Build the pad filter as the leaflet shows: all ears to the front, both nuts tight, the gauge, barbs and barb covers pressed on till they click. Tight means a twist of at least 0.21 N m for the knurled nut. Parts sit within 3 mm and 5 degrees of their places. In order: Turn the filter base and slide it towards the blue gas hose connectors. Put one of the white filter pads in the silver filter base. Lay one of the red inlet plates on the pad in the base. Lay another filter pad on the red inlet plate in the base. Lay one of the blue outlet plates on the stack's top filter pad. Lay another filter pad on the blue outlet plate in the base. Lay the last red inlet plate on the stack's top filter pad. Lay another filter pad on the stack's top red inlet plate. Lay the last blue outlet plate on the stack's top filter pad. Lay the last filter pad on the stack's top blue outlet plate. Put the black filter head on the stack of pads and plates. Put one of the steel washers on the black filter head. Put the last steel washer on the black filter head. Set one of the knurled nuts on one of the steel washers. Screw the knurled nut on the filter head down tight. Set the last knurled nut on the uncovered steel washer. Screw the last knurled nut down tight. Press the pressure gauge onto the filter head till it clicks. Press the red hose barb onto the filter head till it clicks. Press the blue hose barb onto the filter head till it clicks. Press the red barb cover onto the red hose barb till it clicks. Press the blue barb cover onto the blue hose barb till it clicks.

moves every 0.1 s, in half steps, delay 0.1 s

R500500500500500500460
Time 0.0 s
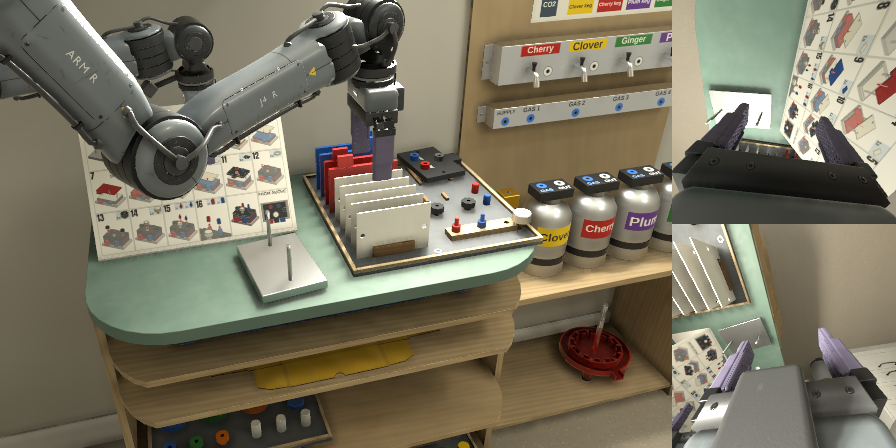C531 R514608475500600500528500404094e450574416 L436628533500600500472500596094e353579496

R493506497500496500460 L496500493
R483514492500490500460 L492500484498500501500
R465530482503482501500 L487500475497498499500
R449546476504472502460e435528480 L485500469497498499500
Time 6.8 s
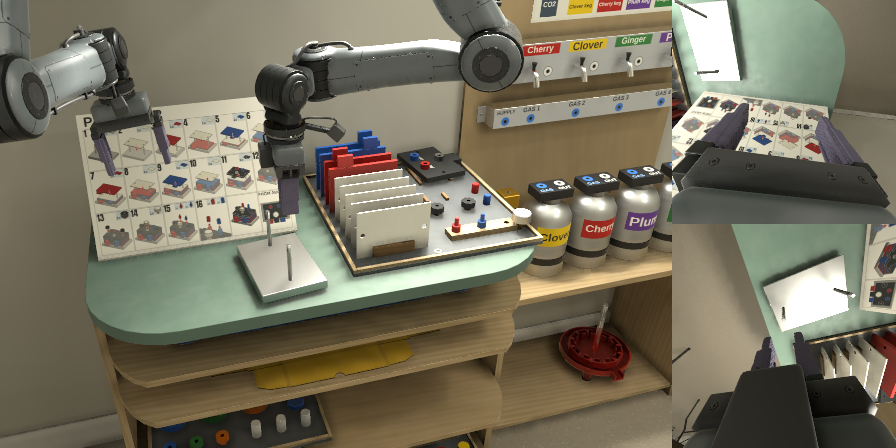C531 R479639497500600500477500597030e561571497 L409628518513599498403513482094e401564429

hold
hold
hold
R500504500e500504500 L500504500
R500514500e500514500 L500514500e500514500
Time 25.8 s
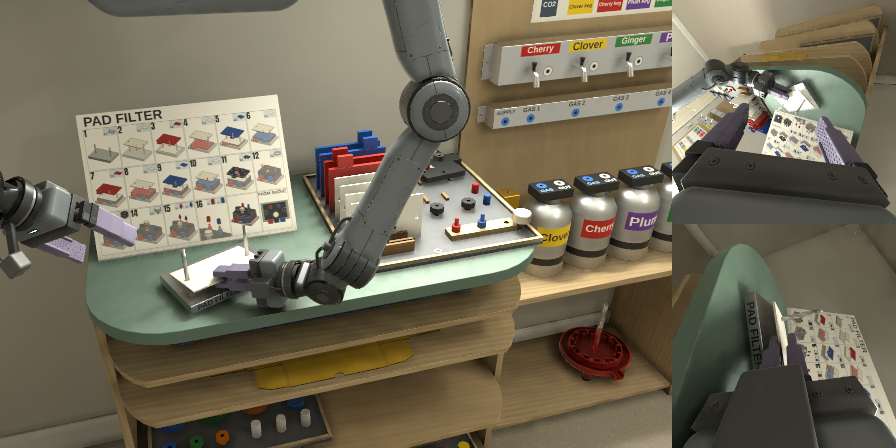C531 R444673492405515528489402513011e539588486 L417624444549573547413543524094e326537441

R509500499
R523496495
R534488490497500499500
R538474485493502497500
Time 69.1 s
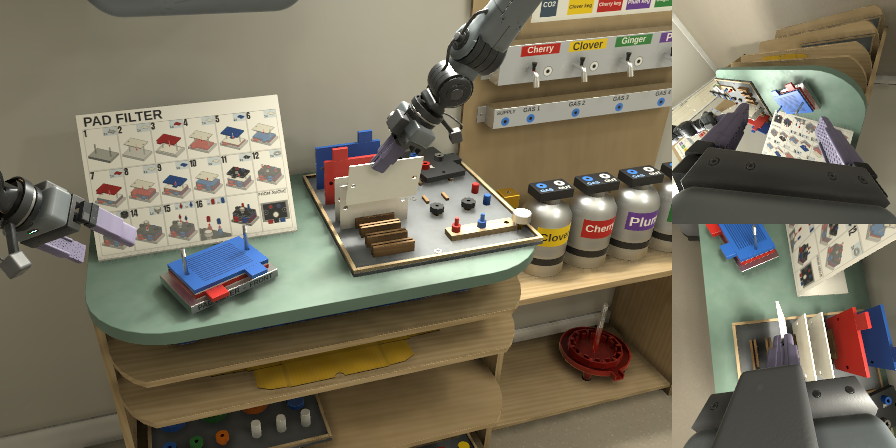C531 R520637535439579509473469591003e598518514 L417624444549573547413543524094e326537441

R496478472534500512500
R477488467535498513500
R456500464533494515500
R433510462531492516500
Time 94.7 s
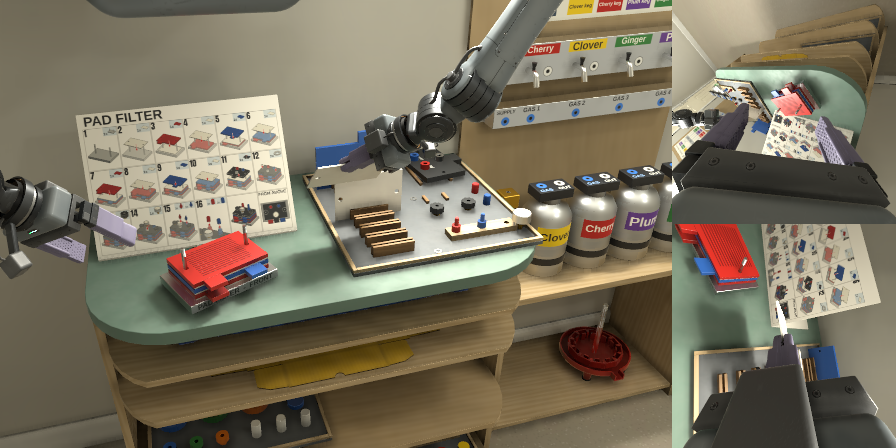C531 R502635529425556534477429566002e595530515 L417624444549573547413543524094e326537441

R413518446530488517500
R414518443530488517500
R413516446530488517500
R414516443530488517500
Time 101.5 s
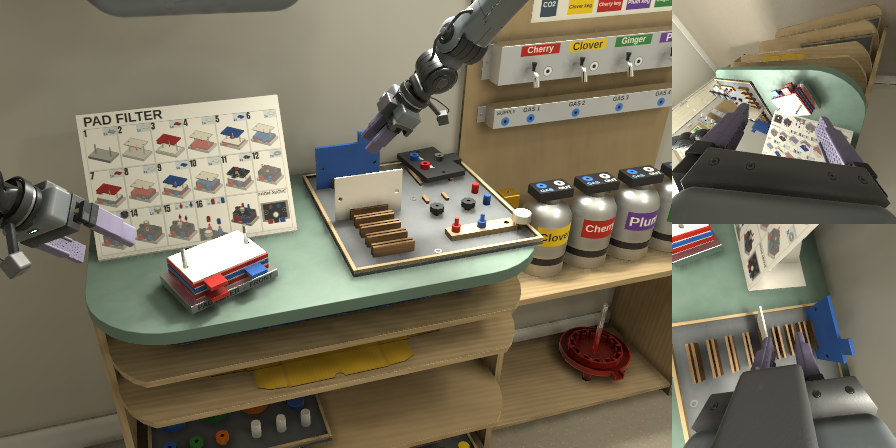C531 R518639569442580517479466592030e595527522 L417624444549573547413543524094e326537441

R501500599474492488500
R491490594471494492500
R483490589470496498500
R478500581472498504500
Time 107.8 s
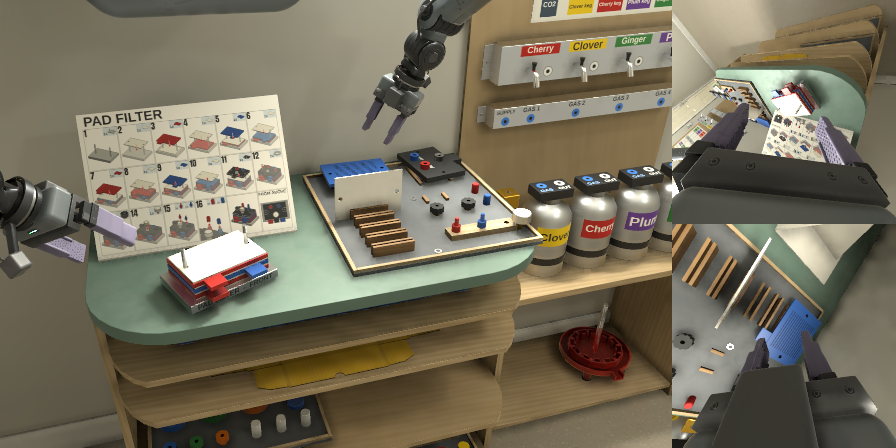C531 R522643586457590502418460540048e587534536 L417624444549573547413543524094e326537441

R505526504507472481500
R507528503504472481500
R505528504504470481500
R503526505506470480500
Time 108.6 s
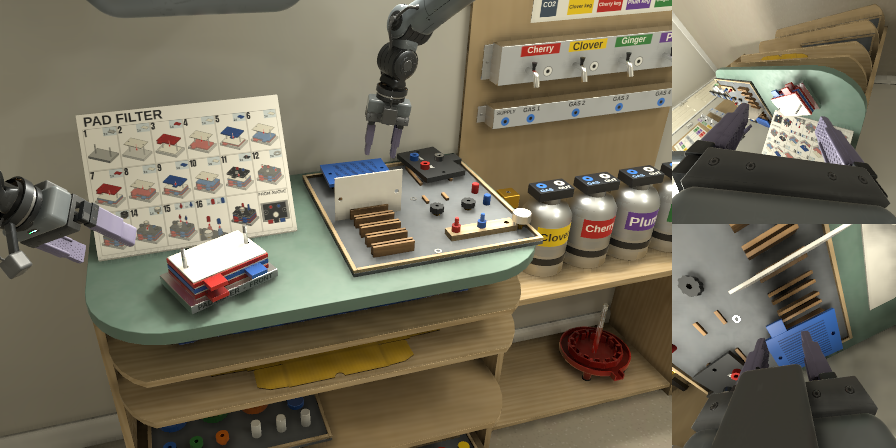C531 R525655588486599497401486496048e577541547 L417624444549573547413543524094e326537441

R506538506506474480500
R503546505505476482500e464520525
R501544502504484491500
R503534501
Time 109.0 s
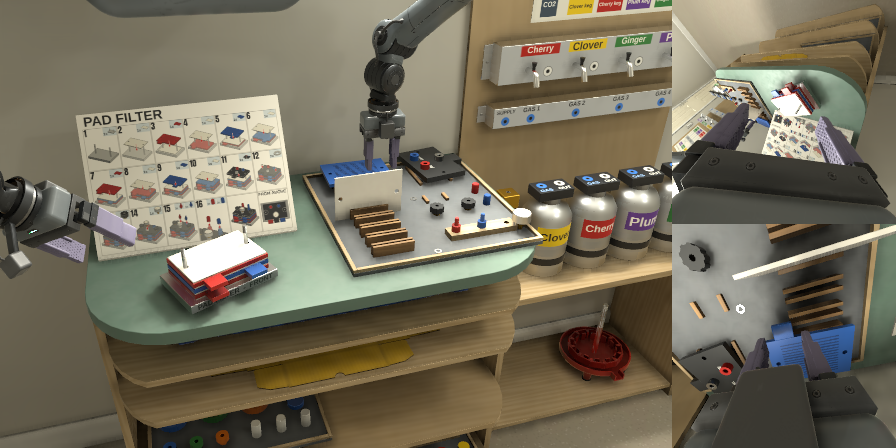C531 R525664589499600500403499477048e570545553 L417624444549573547413543524094e326537441

R502520499
hold
hold
hold
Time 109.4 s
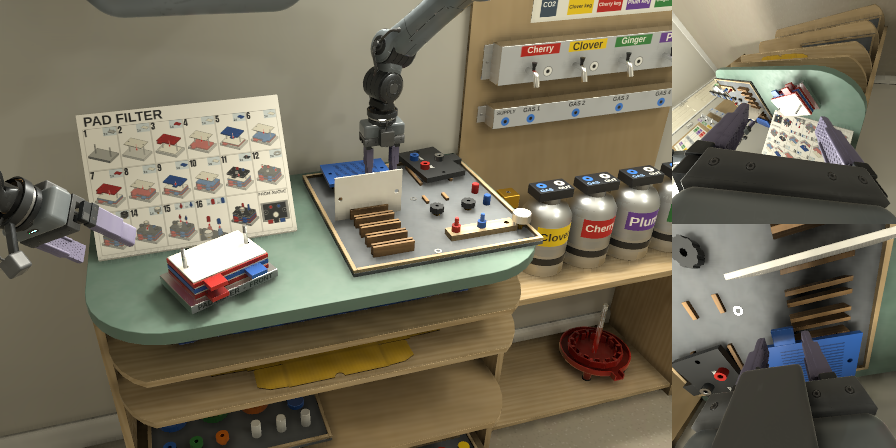C531 R526668589500600500403500476048e568548553 L417624444549573547413543524094e326537441

hold
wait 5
R500508500
R500518500
R502524499
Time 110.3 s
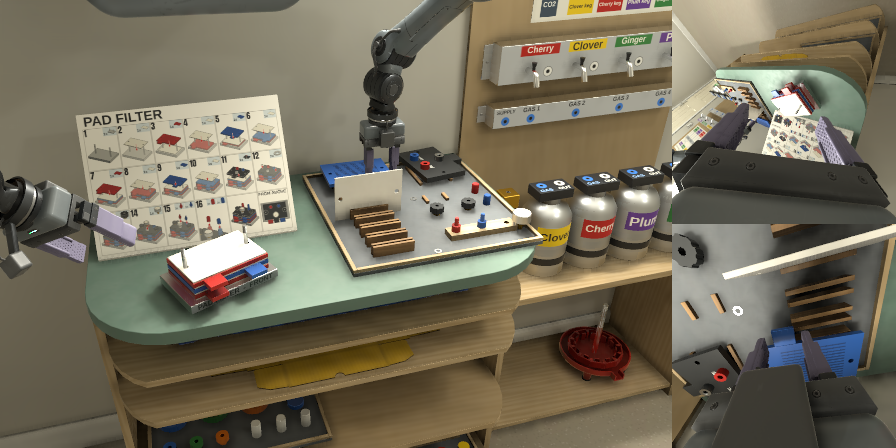C531 R526669589500600500403500476048e568548553 L417624444549573547413543524094e326537441

R503526501
R501522502
R500514500
R500506500
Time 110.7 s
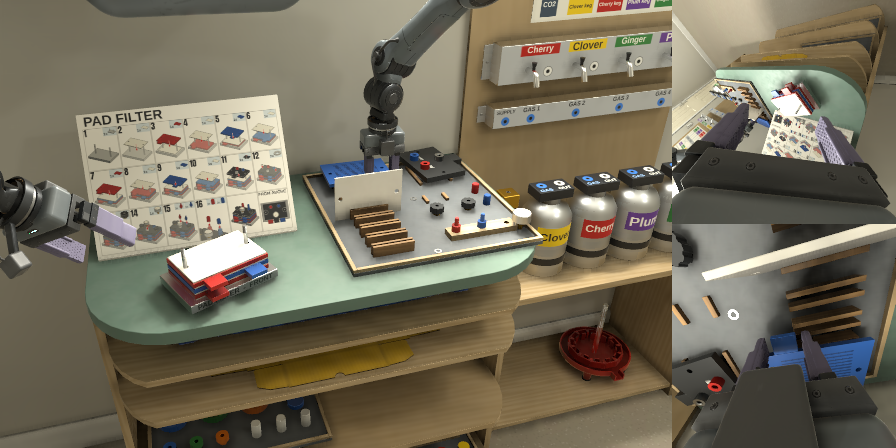C531 R526674589500600500403500476048e565551554 L417624444549573547413543524094e326537441

hold
hold
R500500500500500500460
R500500500500500500460
R500500500500500500460
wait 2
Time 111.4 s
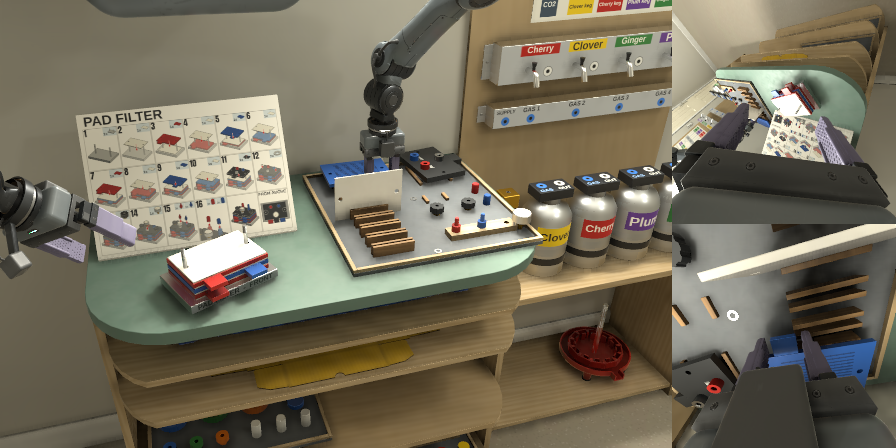C531 R526674589500600500403500476048e565551554 L417624444549573547413543524094e326537441

R500500500500500500460
hold
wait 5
R500494500
R500486500
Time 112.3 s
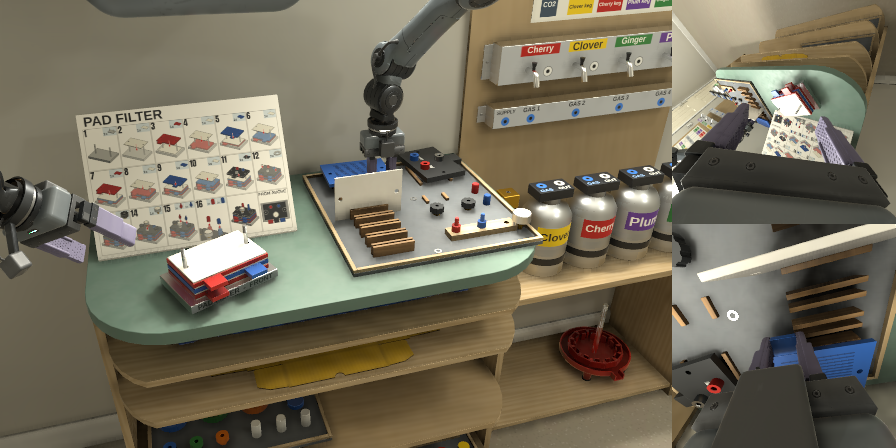C531 R526674589500600500403500476034e565551554 L417624444549573547413543524094e326537441

R501482502
R500484500
R500490500
hold
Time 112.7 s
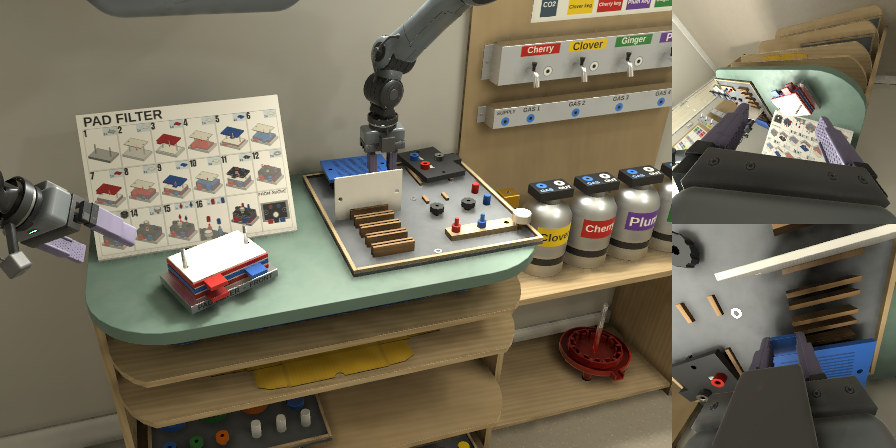C531 R526671589500600500403500476034e566550554 L417624444549573547413543524094e326537441

hold
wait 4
R500482500
R501462497
R507442486500502500500
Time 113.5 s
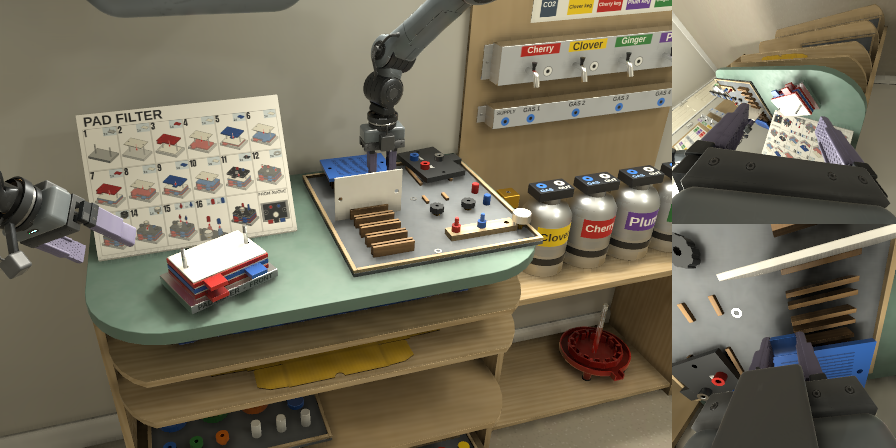C531 R526670589500600500403500476034e567549553 L417624444549573547413543524094e326537441

R511428472500504500500
R515424460500506500500
R516428454
R518440443498502501500
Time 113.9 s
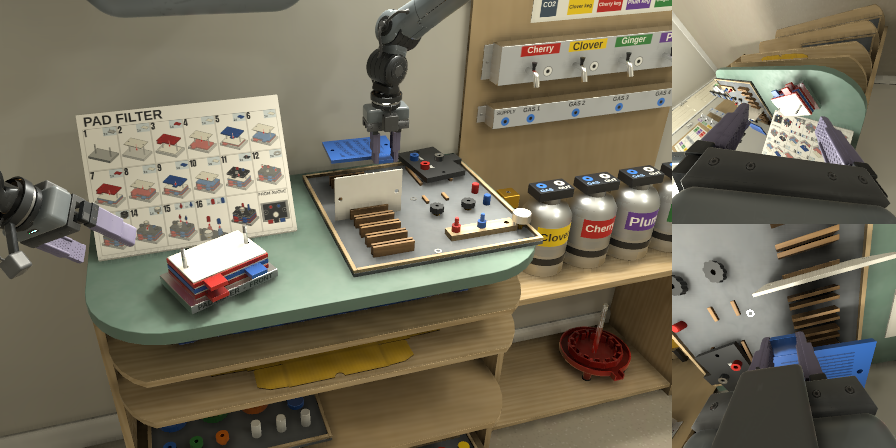C531 R528655583500600500402500479034e577540549 L417624444549573547413543524094e326537441

R520454430
R520474421500496500500
R520492416500494500500
R517506415500492500500
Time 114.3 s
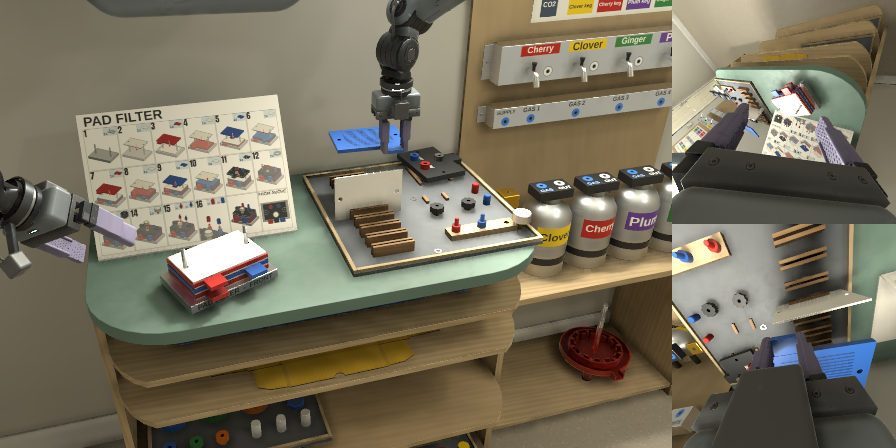C531 R532644568500600500402500479034e586533539 L417624444549573547413543524094e326537441

R517514415501490502500
R516516414501490502500
R515516412500490500500
R506516413500490500500
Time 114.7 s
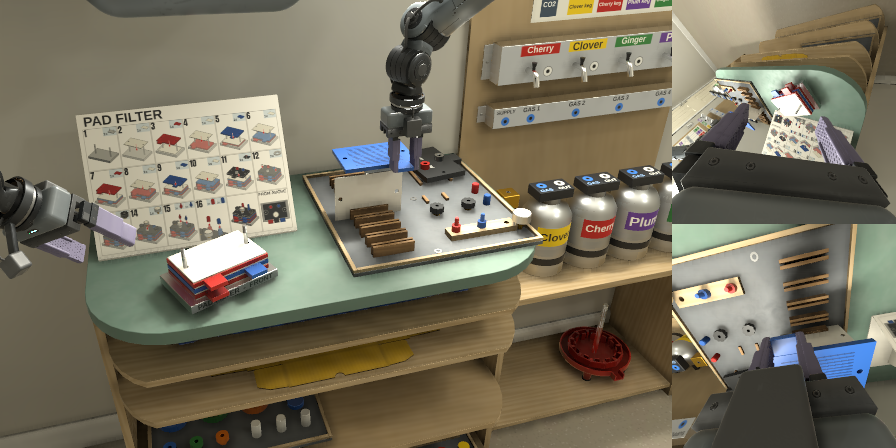C531 R536647549500600500404500472034e592530529 L417624444549573547413543524094e326537441

R497514414501490502500
R487510416501490502500
R473508417498490501500e498512497
R459506424498490501500
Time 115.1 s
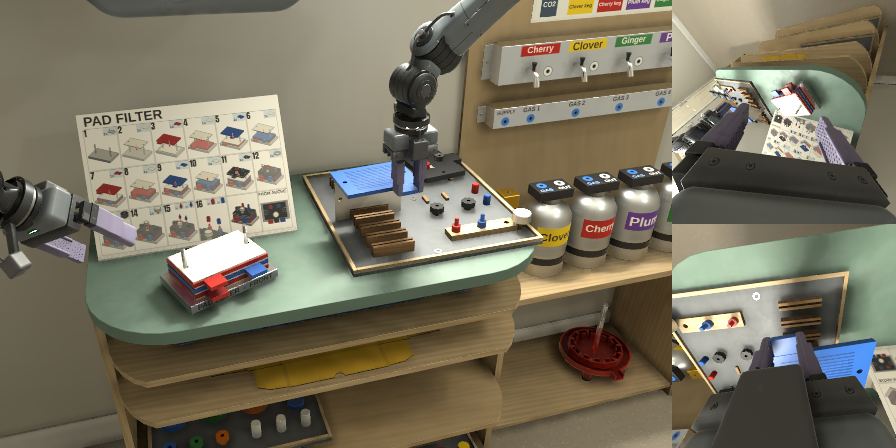C531 R535650530500600500406500465034e594529523 L417624444549573547413543524094e326537441

R449504431500492500500
R439500434500494500500
R431498444501494502500
R425496453501494502500
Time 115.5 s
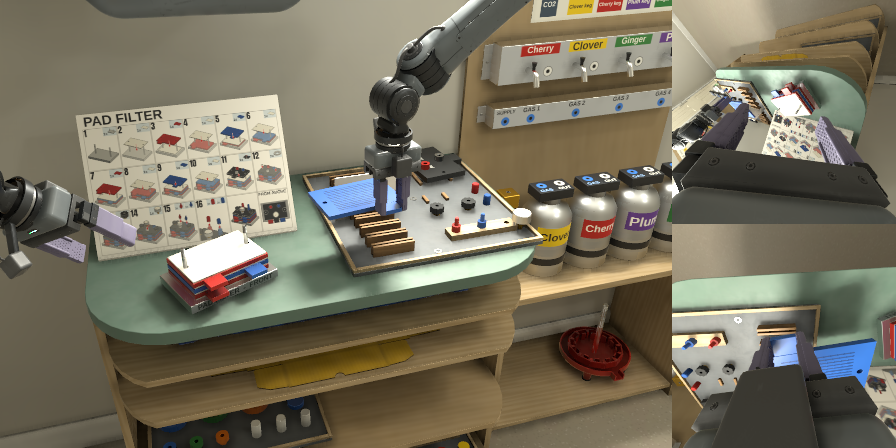C531 R524651514500600500409500459034e591537525 L417624444549573547413543524094e326537441

R421496458500494500500
R419494462500494500500
R419494462
R420494461501496502500
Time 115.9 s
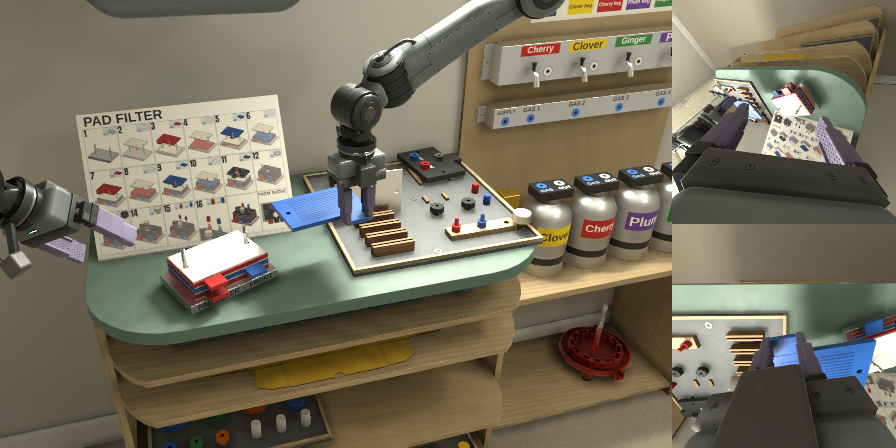C531 R507650505500600500411500455034e582552529 L417624444549573547413543524094e326537441

R419494462501494502500
R420494463500494500500e443588411
R418496465500494500500e440580391
R415502474500492500500e435566402
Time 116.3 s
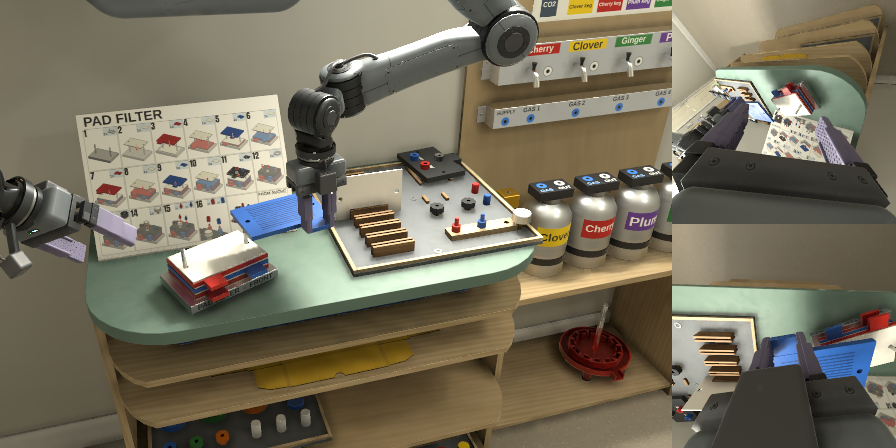C531 R490649497500600500412500452034e570571518 L417625444549573547413543524094e326537441

R414508488500490500500
R415516504501486502500
R421522517501482502500
R439518523501484502500
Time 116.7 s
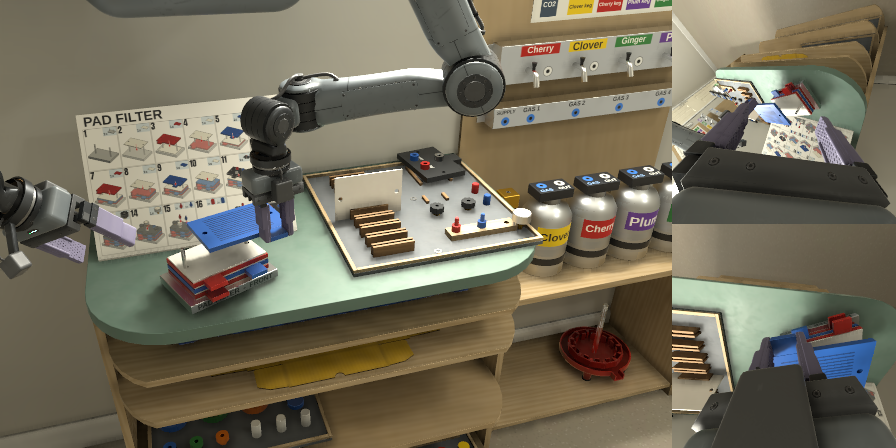C531 R471651493500600499417500445034e554583501 L417624444549573547413543524094e326537441

R459512514501490502500
R481506507501494502500
hold
hold
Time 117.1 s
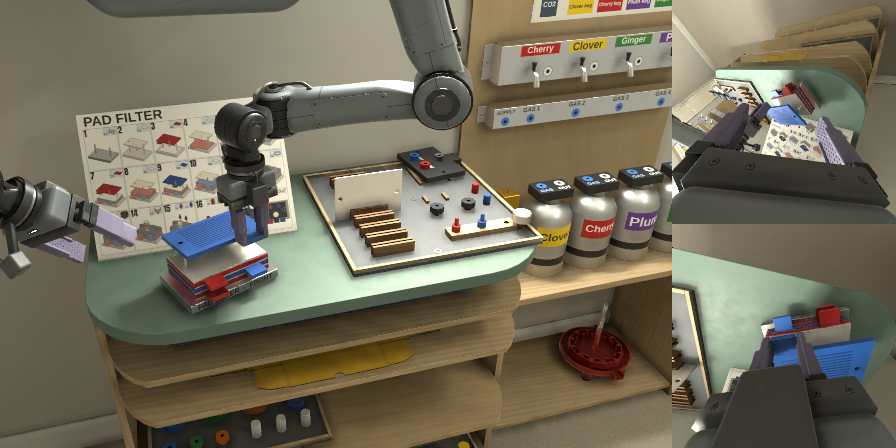C531 R461655497500600500422500437034e544588501 L417624444549573547413543524094e326537441

hold
hold
hold
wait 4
R498500501505500504500
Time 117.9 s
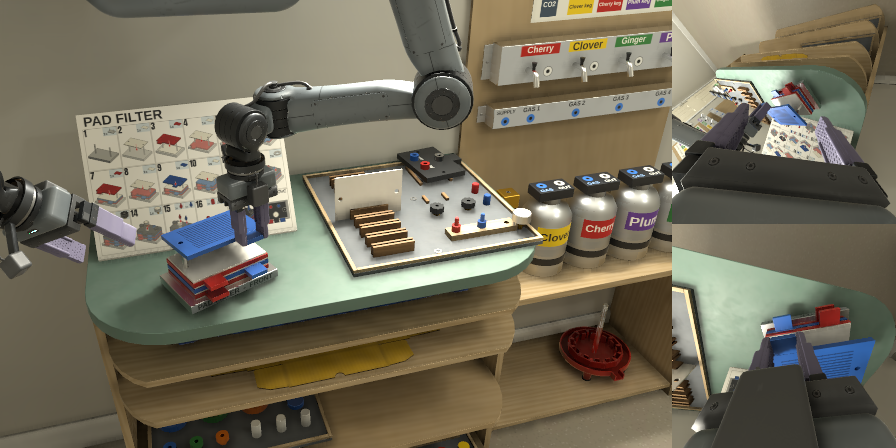C531 R461655497500600500422500437034e544588501 L417624444549573547413543524094e326537441

R500504500507500507500
R501506502507500507500
R503508498506500506500
R503510498
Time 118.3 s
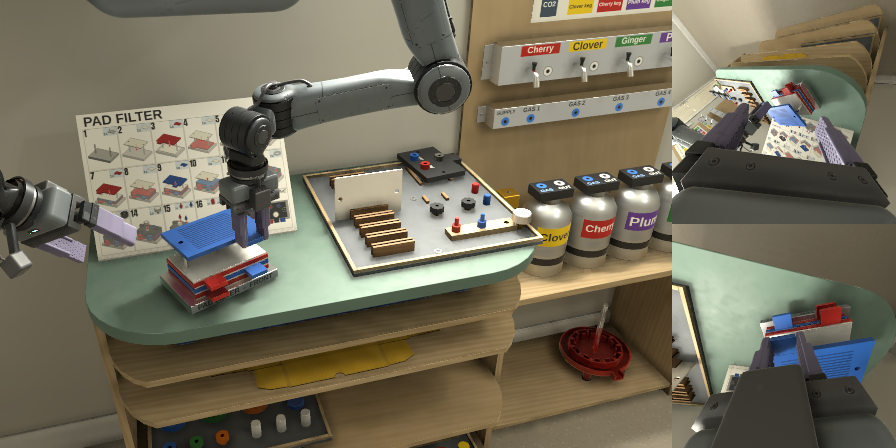C531 R461656497496600505422500437034e545586515 L417624444549573548413543524094e326537441

R503514501
R500518500
R498520501
R498516501
